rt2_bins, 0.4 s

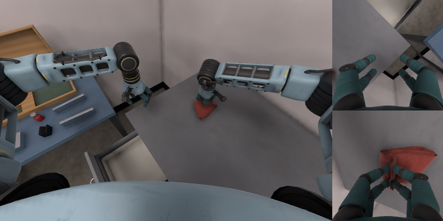R 528 -187 264, 22 -27 -94, -62 70 -35, 1, tips 19 -2 131, 19 16 129, -19 14 130, -19 -3 131. L 458 142 316, 0 0 -100, 18 98 0, 50, tips 19 33 131, 19 -33 131, -19 -33 131, -19 34 131. Base. Head 3 58. Camera 123 4 787, 52 3 -85, 5 -100 0

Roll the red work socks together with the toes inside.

0 123 135 119 117 120 128 255 128 128 128 128 128 128 128 128 128 128 128 128 128 128 128 128 128 128 141 128 128 128 128 128 128 128 128 128 128 128 128 128 128 128 128 128
